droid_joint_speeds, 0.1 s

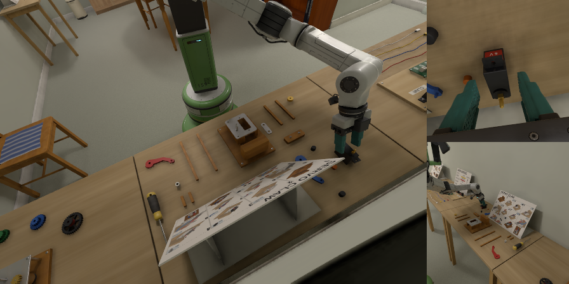R joints -73 60 70 44 -63 -60 20, 834 467 60, 37 9 -92, -25 97 -1, 52. Torso joints 499. Base. Camera 1143 67 648, -58 -6 -81, 11 98 -15

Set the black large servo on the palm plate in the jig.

[0.08, -0.01, -0.04, -0.14, -0.01, 0.06, 0.07, 0.45, 0.000, 0.000, 0.000, 0.00]
